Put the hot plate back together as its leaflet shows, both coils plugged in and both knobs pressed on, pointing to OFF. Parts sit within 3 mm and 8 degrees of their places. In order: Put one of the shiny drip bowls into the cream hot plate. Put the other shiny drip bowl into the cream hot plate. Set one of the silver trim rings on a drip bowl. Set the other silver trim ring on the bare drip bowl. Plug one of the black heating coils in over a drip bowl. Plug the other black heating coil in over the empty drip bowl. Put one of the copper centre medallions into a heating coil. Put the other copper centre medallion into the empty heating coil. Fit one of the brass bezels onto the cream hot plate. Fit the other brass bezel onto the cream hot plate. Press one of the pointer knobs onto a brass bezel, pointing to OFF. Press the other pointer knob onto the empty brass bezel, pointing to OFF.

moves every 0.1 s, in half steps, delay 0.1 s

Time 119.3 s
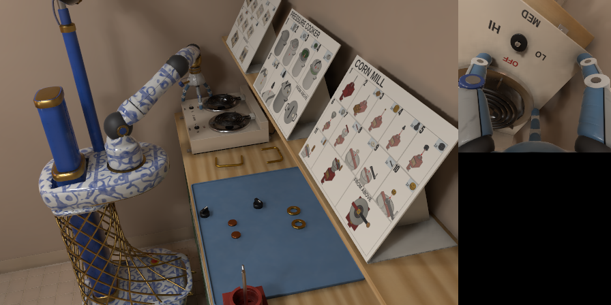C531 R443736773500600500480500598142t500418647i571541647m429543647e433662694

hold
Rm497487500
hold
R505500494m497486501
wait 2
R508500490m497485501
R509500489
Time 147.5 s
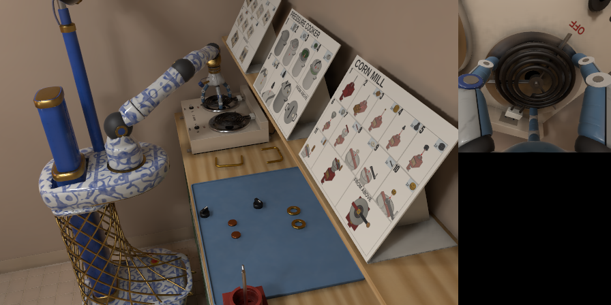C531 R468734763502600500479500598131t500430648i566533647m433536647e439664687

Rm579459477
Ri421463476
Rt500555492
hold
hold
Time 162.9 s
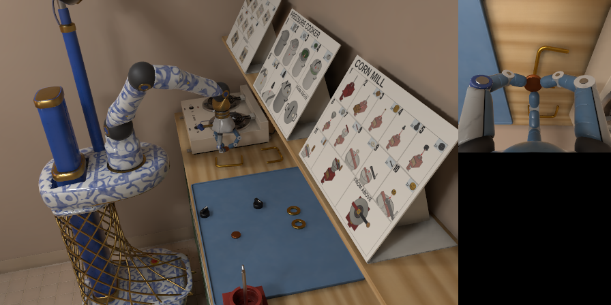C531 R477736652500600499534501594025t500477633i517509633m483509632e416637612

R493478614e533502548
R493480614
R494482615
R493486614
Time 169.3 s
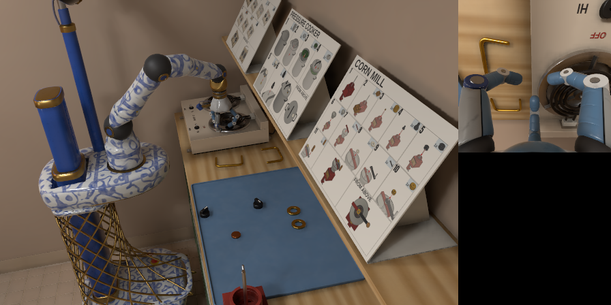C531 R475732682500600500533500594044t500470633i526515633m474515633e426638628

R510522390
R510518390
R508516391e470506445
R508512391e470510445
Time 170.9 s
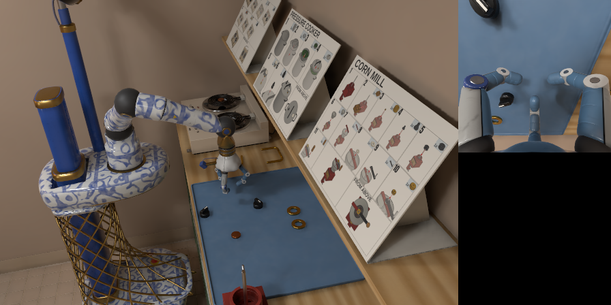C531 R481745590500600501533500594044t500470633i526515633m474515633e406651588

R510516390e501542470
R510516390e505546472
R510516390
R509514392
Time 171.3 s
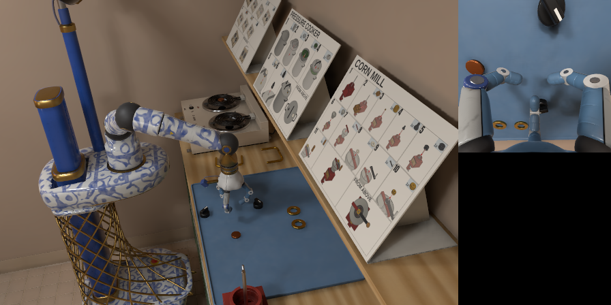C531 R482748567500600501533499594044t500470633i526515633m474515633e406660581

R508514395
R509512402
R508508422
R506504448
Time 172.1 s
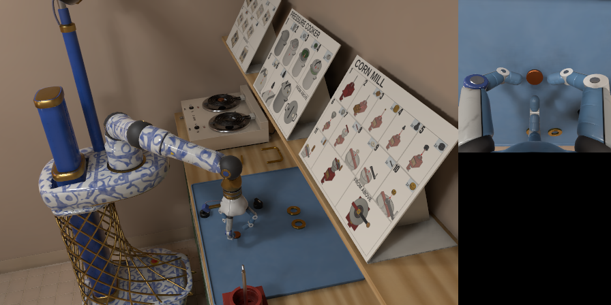C531 R484752541500600500533500594044t500470633i526515633m474515633e413675577

hold
R502512499
R502526499
R503530501
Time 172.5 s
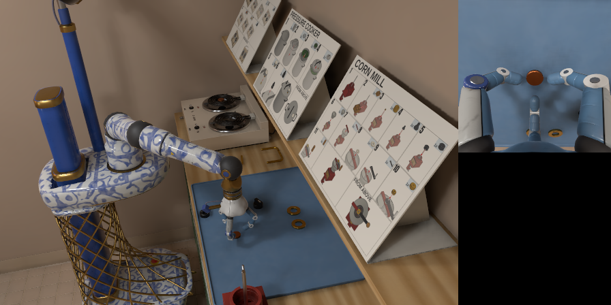C531 R484753540500600500533500594044t500470633i526515633m474515633e413676577

R501524502
R501514502e497512495
R500506500
hold
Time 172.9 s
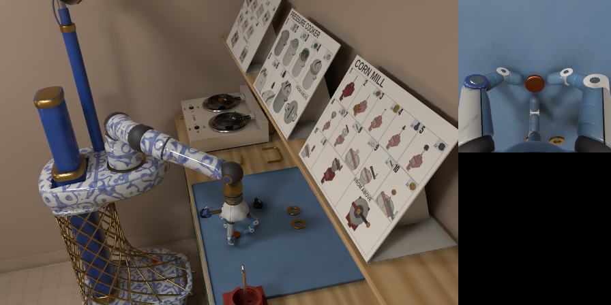C531 R485758541500600500533500594044t500470633i526515633m474515633e414678577

Rt500504500i498499500m503498500
Rt500506500i496497500m504497500
Rt500506500m504497500
Rt500504500i496498500m504497500
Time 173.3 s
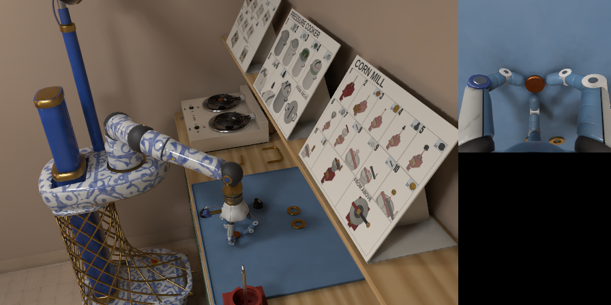C531 R484758540500600500533500594037t500474633i524514633m477513633e414679576

Rt500503500i496498500m505498500
Ri496498500m505498500
Rt500503500i496498500m505498500
Rt500498500i499500500m502499500
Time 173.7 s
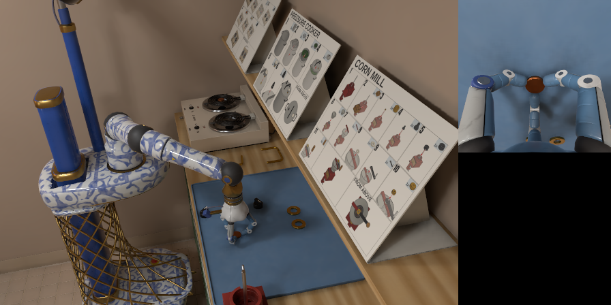C531 R484758540500600500533500594028t500478633i520512633m482511633e414679576

Rt500500499i497498498m502499498
Rt500503497i495497496m505497496
Ri494497497
Rm505497498
Rt500503499
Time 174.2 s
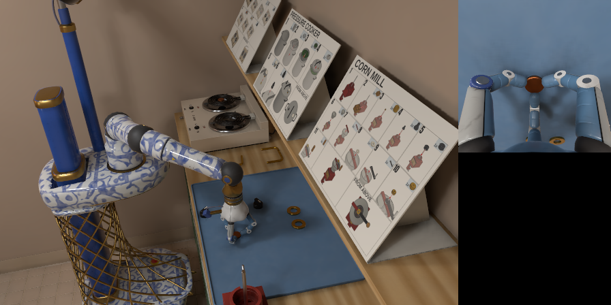C531 R484757540500600500533500594025t500478632i518511631m483510631e414679576

hold
hold
R500494500
R499486503
R498476516
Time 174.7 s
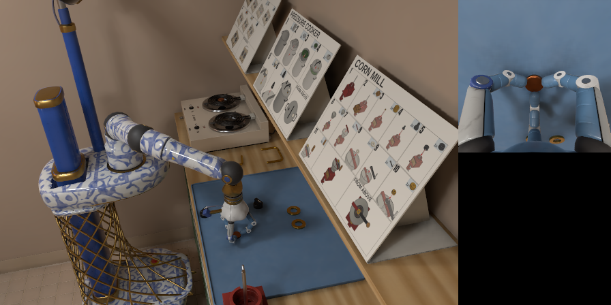C531 R484757540500600500533500594025t500478632i518511632m484509632e414678576

R498470533
R497468560
R498466586
R498466603
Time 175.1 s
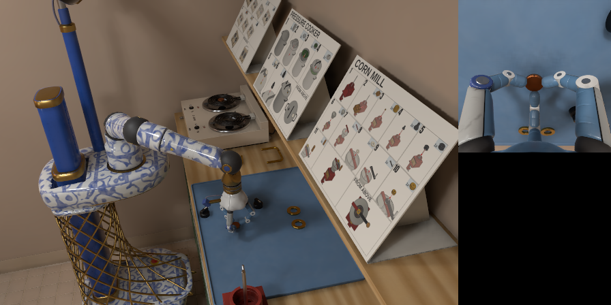C531 R484751549500600499533501594025t500478632i518511632m484509632e411672578

R498468610i497496498e483446521
R497472613e487452523
R497476616e494454526
R498480615e499458530
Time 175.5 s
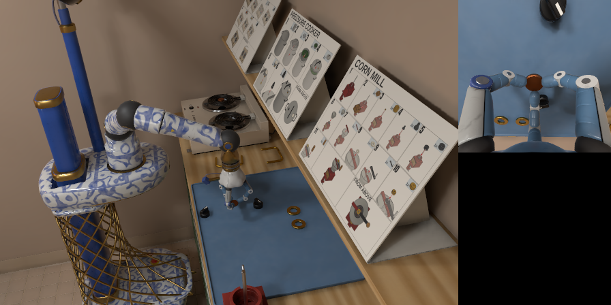C531 R484745572500600499533501594025t500478632i518511632m484509632e407659582

R498484615e504462531
R497486616e508466533
R497488616e512468535
R497488616e516472535
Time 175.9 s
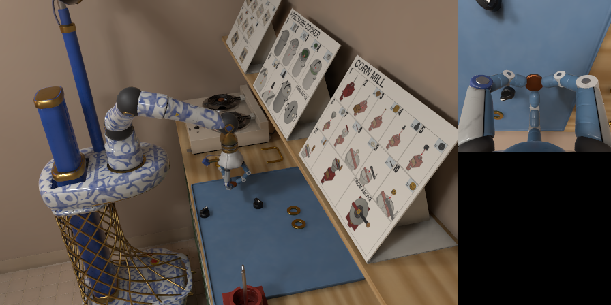C531 R483742596500600499533501594025t500478632i518511632m484509632e408651589

R497488613
R498486615
R498484615
R497482616
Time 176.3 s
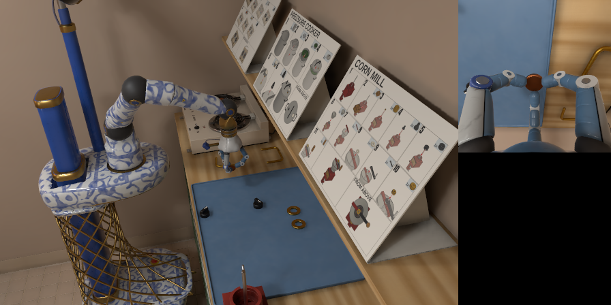C531 R483739620500600499533501594025t500478632i518511632m484509632e411645597

R497482613e525486541
R497482613e528492541
R497482613e530492545
R496484614e531492549
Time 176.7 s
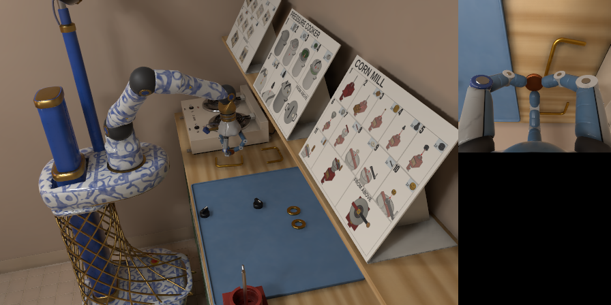C531 R483736644500600499533501594025t500478632i518511632m484509632e417641607

R496484614e533496552
R497486613e534500554
R497486613t500504498i497495498m502498499e535504556
R497486613e537506557
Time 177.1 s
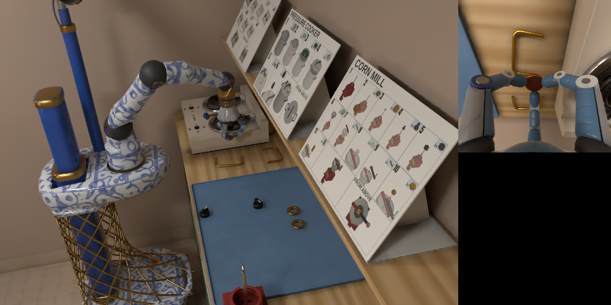C531 R482732668500600499533501594025t500478632i518511632m484509632e424640618

R497484613
R497486613501500502500
R497490613
R498496610
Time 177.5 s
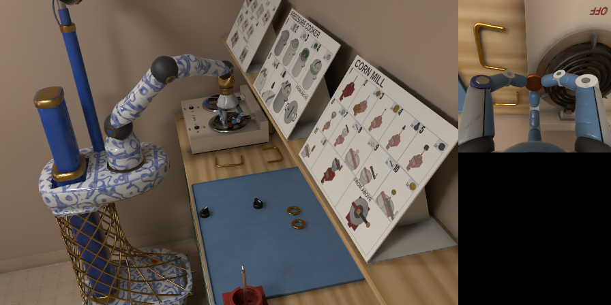C531 R482730692500600499533501594025t500478632i519509632m484509632e431641631

R497504602e534526564
R496508580
R498508554
R499504527
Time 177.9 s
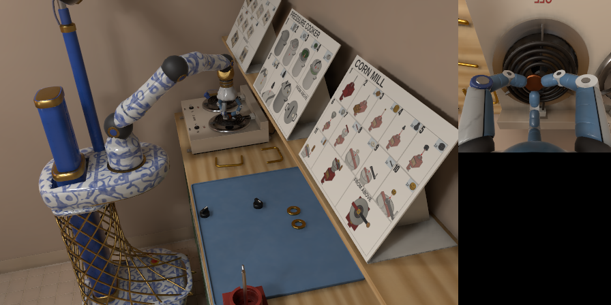C531 R481730711499600499533501594025t500478632i519509632m484509632e438646645

hold
hold
hold
hold
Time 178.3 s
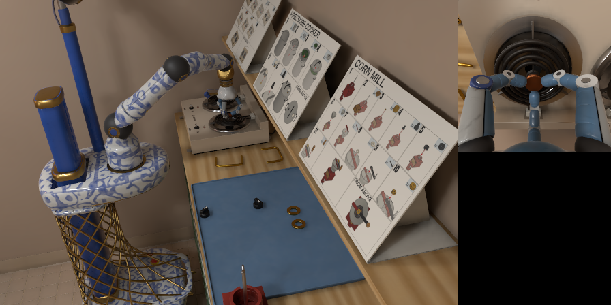C531 R481731713500600500533500594025t500478632i519509632m484509632e439647648

R503508498
R505514494i495497497m502497498
R504516495
R502514499t500503498i497498498m502498498
R500510500t500501499i499499499m501500499
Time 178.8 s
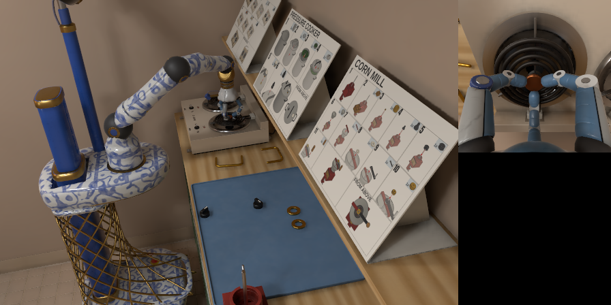C531 R482733712500600500533500594025t500478632i518510632m484509632e439648647

Rt500499500i501500501m500501500
Rt500499500i502501501
Rt500498500i503501500m498502500
Rt500497500i503501500
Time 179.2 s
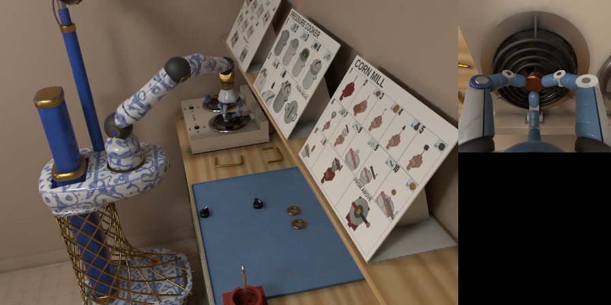C531 R482734712500600500533500594026t500477632i519510632m483509632e440648647

Rt500493501i505503500m493505501
Rt500493501m491506501
Rt500494501i503503501m491506501
Rt500496501m495503501
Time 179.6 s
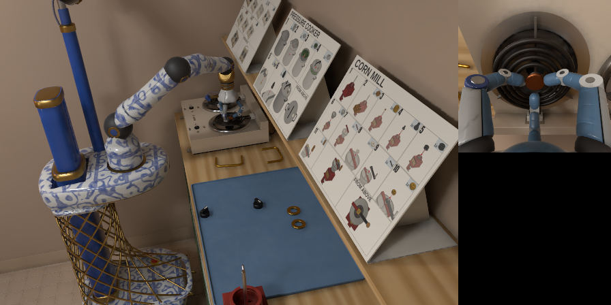C531 R482734712500600500533500594036t500472632i523512632m479512632e440648647

Rt500497502i499501500m500500501
Rt500501501i496499499m505497499
R500502500t500503500i494497497m507496498
hold
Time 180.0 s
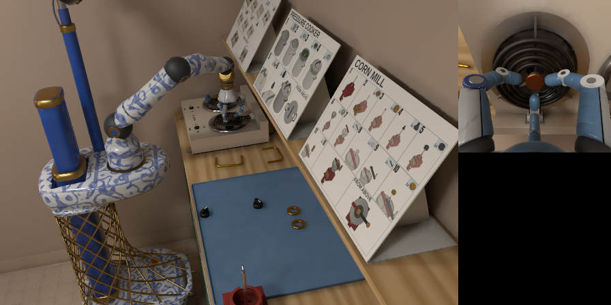C531 R482734712500600500533500594038t500470633i522513632m477513632e440648647

Ri503502501m497502501
hold
Rt500501501
R500500500m498501501
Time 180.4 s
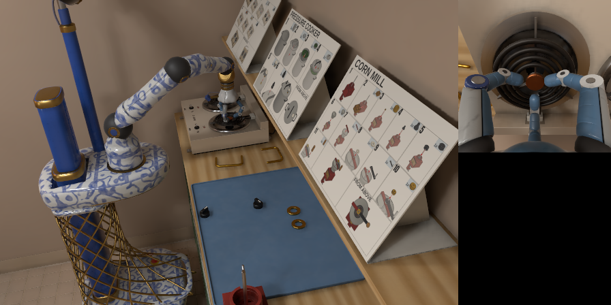C531 R482734712500600500533500594038t500472632i523514632m477514632e440648647

R500494500
R500486500m499500501
R500478500
R500476500
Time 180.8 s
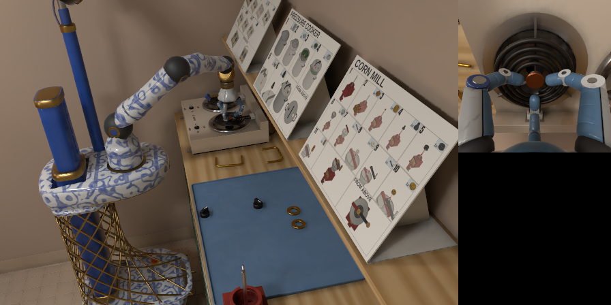C531 R482732712500600500533500594039t500473633i524514632m476514633e439648647

hold
R500494500
hold
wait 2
B500494500
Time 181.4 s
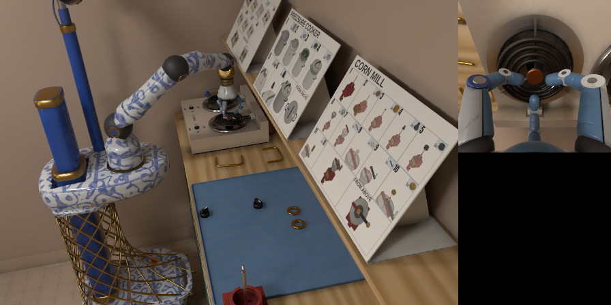C531 R482730712500600500533500594039t500473633i524514632m476514633e438647647

B500484500
B500471500
Rt500499500 B500461500
B500453500
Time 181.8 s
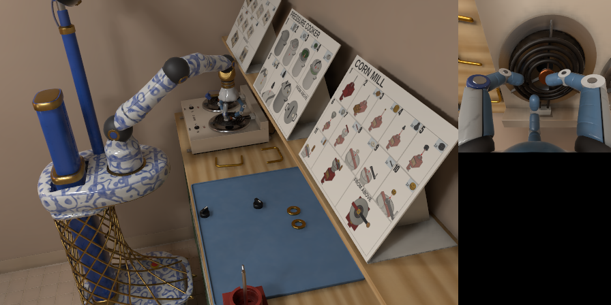C531 R484730704500600500533500594039t500473633i524514632m476514633e440647641

B500446500
B501443500
B501442501
B500444501
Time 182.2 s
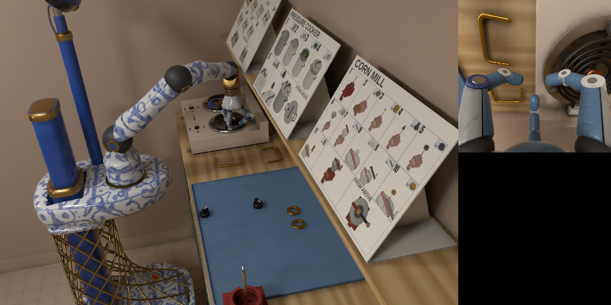C531 R488730682500600500533500594040t500472633i524514632m476514633e443647620

B500448500
B500454500
B500464500
B500475500
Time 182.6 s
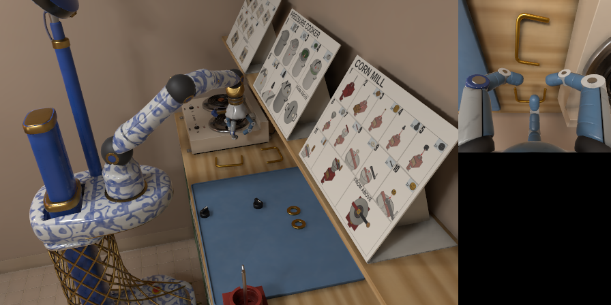C531 R492730662500600500533500594040t500472633i524514632m476514633e447647599

B500487500
hold
hold
hold
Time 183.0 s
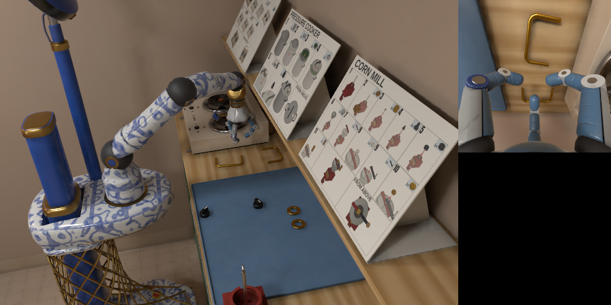C531 R492730657500600500533500594040t500472633i524514632m476514633e449647592

hold
hold
hold
R504504481t500497500i503501501m497502500
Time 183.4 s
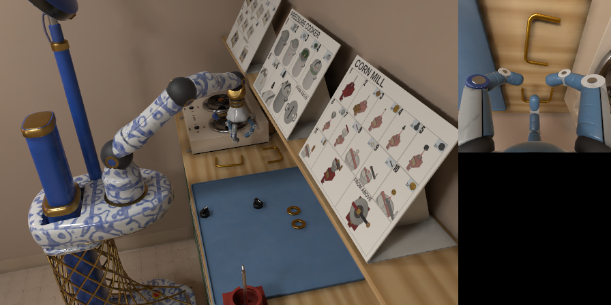C531 R492730657500600500533500594040t500472633i524514632m476514633e449647592

R510510457500502500500t500494502i506503503m495503502
R515516429500510500500t500495502
R517520411500520500500
R521522399500528500500
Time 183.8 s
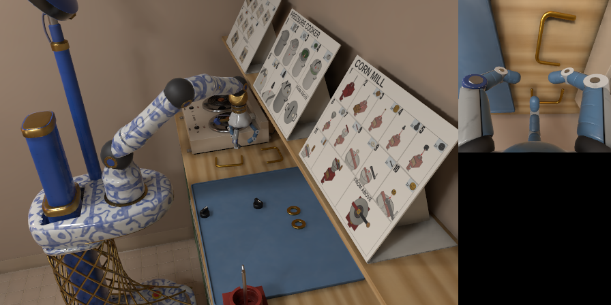C531 R494732647500600500538500593050t500467635i529517635m471516634e448645587

R521524396500530500500e486496444
R524524397500530500500
R526524395500530500500
R527524397498530501500
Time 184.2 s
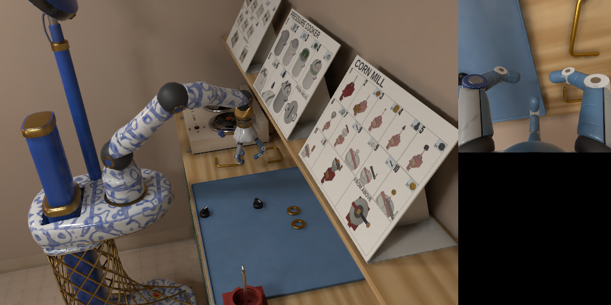C531 R499737625500600501556499583051t500466635i529517635m471517635e444644576

R530522398498530501500
R531522397500530500500e495512457
R533520395499530498500e497516456
R535520399499530498500
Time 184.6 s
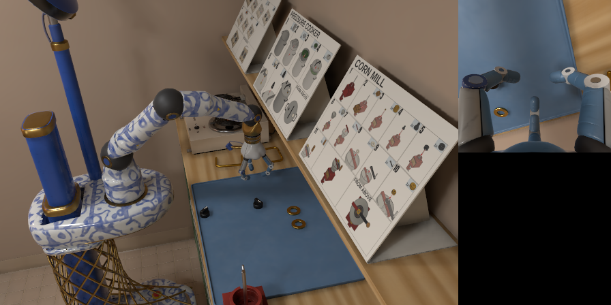C531 R505742604500600501573500568051t500466635i529517635m471517635e442645567

R539518401499530498500
R541518400500530500500
R545518402498530501500
R551518405498530501500e519542475
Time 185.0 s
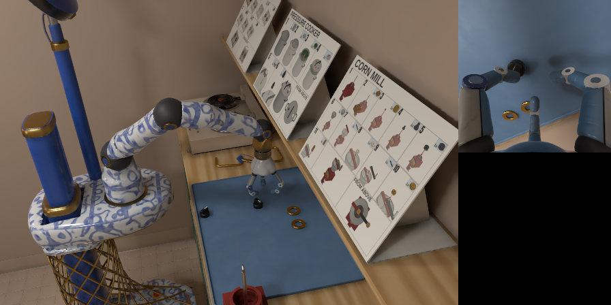C531 R513746583500600501586500551051t500466635i529517635m471517635e442650559

R557520410499530498500e526550478
R564520413499530498500e531558486
R567518418499530498500e538564496
R569514424499526498500e541570503
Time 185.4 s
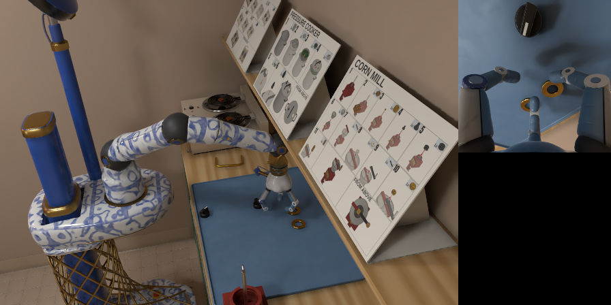C531 R525750564499600501595500531051t500466635i529517635m471517635e448660555

R565508429499522498500e542574512
R551504443497514499500e536566517
R536502461
R519498482
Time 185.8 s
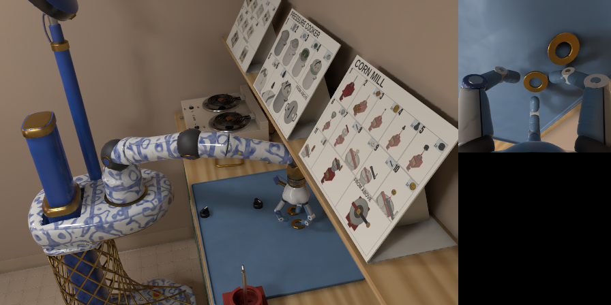C531 R536752550499600501598501518051t500466635i529517635m471517635e456675557

R507498495
hold
hold
hold
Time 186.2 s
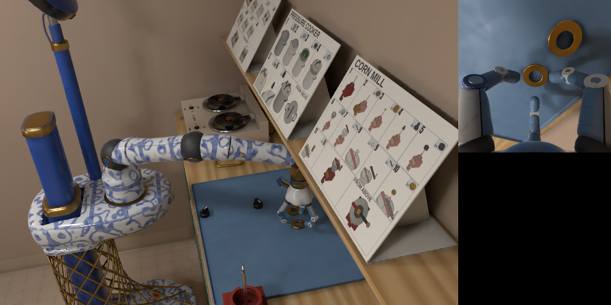C531 R538752548500600500598501518051t500466635i529517635m471517635e458679558

hold
R501500502
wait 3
R498512504
R497526507
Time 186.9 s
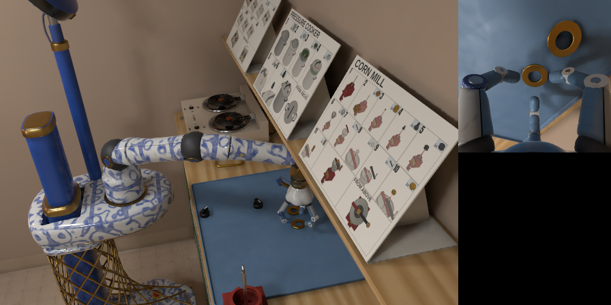C531 R538752549500600500598500518051t500466635i529517635m471517635e458679558

R498530504
R498524501
hold
hold
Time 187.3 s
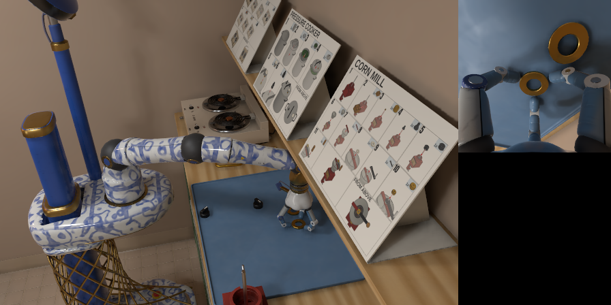C531 R538757549500600500598500518051t500466635i529517635m471517634e458680558

R500504500
Rt500506498i496497498m504498498
hold
Ri496498498
Rt500501499i496498499m505497499
Rt500496501i498499499m502499499
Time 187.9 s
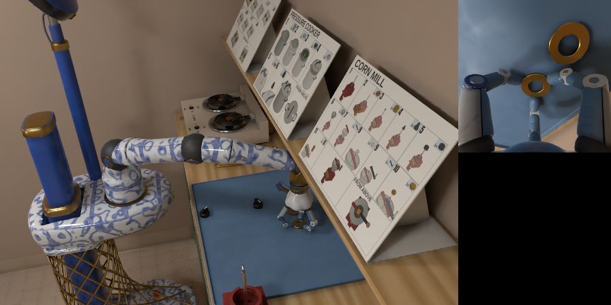C531 R538757549500600500598500518042t500471633i526515633m474515633e459680558

Rt500499500i496497498m504498498
Rt500501499i494497497m505497497
Rt500501500i495498498m504498498
Rt500502499m504498499
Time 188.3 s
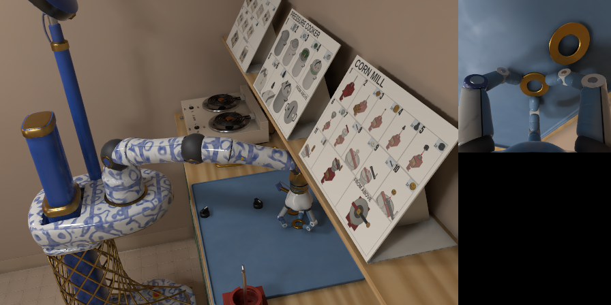C531 R538757549500600500598500518041t500469633i524513632m476513631e459680558

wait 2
R500494500
R499484498t500502499
R493476497i496498499
R488470496t500503499m504498498
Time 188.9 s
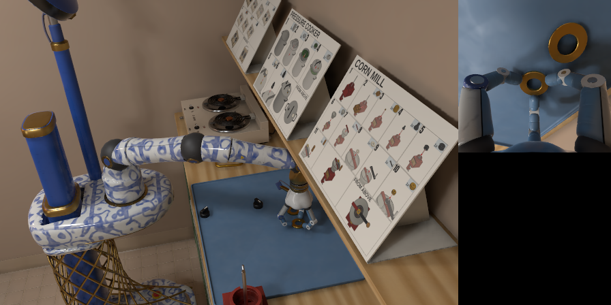C531 R538755549500600500598500518040t500470633i524513632m476513632e458680558

R478474496
R473480496
R479490497i495497498
hold
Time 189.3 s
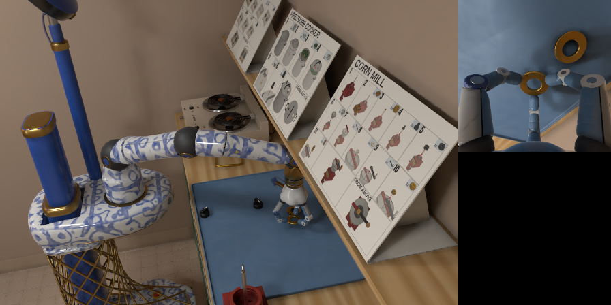C531 R533751548500600500598500518040t500470633i524513632m476513632e455673555

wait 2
R500498500
hold
B500501500
B500508500
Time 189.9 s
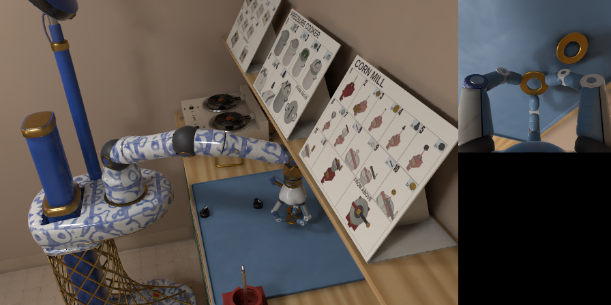C531 R533750548500600500598500518040t500470633i524513632m476513632e454672555

B500521500
B500535500
B500542499
B500540499
